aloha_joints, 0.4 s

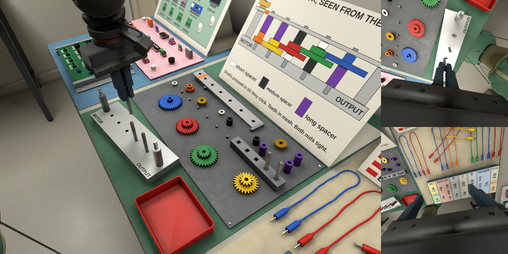R joints 135 67 -109 103 -68 108 -144, 659 -479 283, 0 0 -100, 0 -100 0, 110. L joints 119 37 -97 128 114 -85 8, 525 42 139, 0 0 -100, -98 -17 0, 6. Torso joints 482. Camera 421 -437 485, 34 63 -70, 86 -51 -4
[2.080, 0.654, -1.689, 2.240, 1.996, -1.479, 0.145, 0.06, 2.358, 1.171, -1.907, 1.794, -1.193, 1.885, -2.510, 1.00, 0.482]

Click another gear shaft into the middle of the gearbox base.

[2.048, 0.695, -1.723, 2.315, 1.937, -1.446, 0.172, 0.00, 2.359, 1.171, -1.906, 1.794, -1.193, 1.886, -2.510, 1.00, 0.481]
